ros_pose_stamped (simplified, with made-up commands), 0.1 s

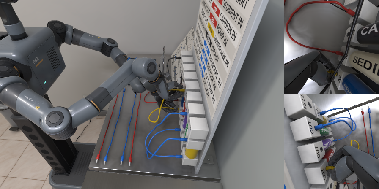R 752 -56 276, 79 54 -29, -14 -30 -94, 13, tips 16 34 122, 25 63 125, 6 64 126, -14 59 121. L 754 25 74, 83 -44 -34, 18 -36 91, 0, tips 11 -40 122, 25 -59 127, 6 -53 125, -13 -47 121. Base. Camera 663 -668 791, -10 74 -67, 99 10 -3
right_pose: {position: {x: 0.7523, y: -0.0555, z: 0.2759}, orientation: {x: -0.738, y: 0.316, z: -0.322, w: 0.501}}
right_gripper: {position: 0.0133}
right_thumb: {thumb_x: 0.0162, thumb_y: 0.0335, thumb_z: 0.1224}
right_index: {index_x: 0.0249, index_y: 0.0625, index_z: 0.1249}
right_middle: {middle_x: 0.0056, middle_y: 0.0642, middle_z: 0.1257}
right_ring: {ring_x: -0.0136, ring_y: 0.0590, ring_z: 0.1211}
left_pose: {position: {x: 0.7545, y: 0.0247, z: 0.0741}, orientation: {x: 0.747, y: 0.335, z: 0.351, w: 0.454}}
left_gripper: {position: 0.0000}
left_thumb: {thumb_x: 0.0113, thumb_y: -0.0398, thumb_z: 0.1222}
left_index: {index_x: 0.0245, index_y: -0.0589, index_z: 0.1267}
left_middle: {middle_x: 0.0056, middle_y: -0.0535, middle_z: 0.1253}
left_ring: {ring_x: -0.0126, ring_y: -0.0474, ring_z: 0.1213}
base: {forward: 0.0000, left: 0.0000, turn_left: 0.000}

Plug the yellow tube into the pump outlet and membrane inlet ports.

right_pose: {position: {x: 0.7516, y: -0.0561, z: 0.2759}, orientation: {x: -0.738, y: 0.316, z: -0.322, w: 0.501}}
right_gripper: {position: 0.0320}
right_thumb: {thumb_x: 0.0169, thumb_y: 0.0224, thumb_z: 0.1240}
right_index: {index_x: 0.0254, index_y: 0.0710, index_z: 0.1244}
right_middle: {middle_x: 0.0056, middle_y: 0.0712, middle_z: 0.1237}
right_ring: {ring_x: -0.0147, ring_y: 0.0720, ring_z: 0.1200}
left_pose: {position: {x: 0.7540, y: 0.0254, z: 0.0746}, orientation: {x: 0.748, y: 0.334, z: 0.350, w: 0.454}}
left_thumb: {thumb_x: 0.0208, thumb_y: -0.0694, thumb_z: 0.1081}
left_index: {index_x: 0.0226, index_y: -0.0329, index_z: 0.1156}
left_middle: {middle_x: 0.0056, middle_y: -0.0433, middle_z: 0.1201}
left_ring: {ring_x: -0.0127, ring_y: -0.0472, ring_z: 0.1213}
base: {forward: -0.0001, left: 0.0000, turn_left: -0.001}
